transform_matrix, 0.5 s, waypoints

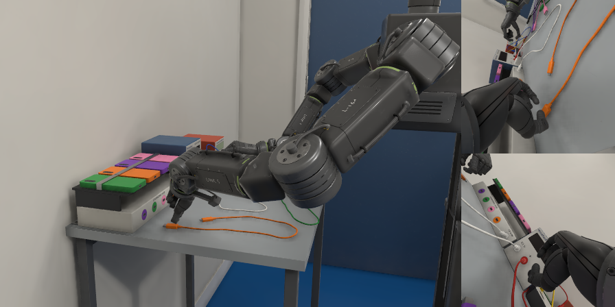R 566 -213 887, 76 11 -64, 53 47 71, 6, tips 14 26 90, 15 53 91, 5 37 62, -8 33 56, -18 33 50. L 574 152 843, 42 2 -91, -13 99 -3, 6, tips 14 -26 90, 15 -53 91, 5 -36 62, -9 -34 55, -18 -33 50. Base. Camera 176 1079 1255, 26 -93 -24, -96 -27 1
right matrix: -0.374 0.530 0.761 0.566 0.878 0.466 0.108 -0.213 -0.298 0.709 -0.639 0.887; gripper: 0.006; thumb: 0.014 0.026 0.090; index: 0.015 0.053 0.091; middle: 0.005 0.037 0.062; ring: -0.008 0.033 0.056; little: -0.018 0.033 0.050
left matrix: -0.898 -0.129 0.420 0.574 -0.131 0.991 0.024 0.152 -0.419 -0.034 -0.907 0.843; gripper: 0.006; thumb: 0.014 -0.026 0.090; index: 0.015 -0.053 0.091; middle: 0.005 -0.036 0.062; ring: -0.009 -0.034 0.055; little: -0.018 -0.033 0.050
base: 0.000 0.000 0.000

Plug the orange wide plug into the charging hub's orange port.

right matrix: -0.374 0.530 0.761 0.566 0.878 0.466 0.108 -0.213 -0.297 0.709 -0.640 0.887; thumb: 0.015 0.025 0.090; middle: 0.005 0.037 0.063; ring: -0.008 0.034 0.055
left matrix: -0.900 -0.115 0.420 0.569 -0.118 0.993 0.019 0.146 -0.419 -0.033 -0.907 0.819; thumb: 0.015 -0.026 0.090; ring: -0.009 -0.034 0.056
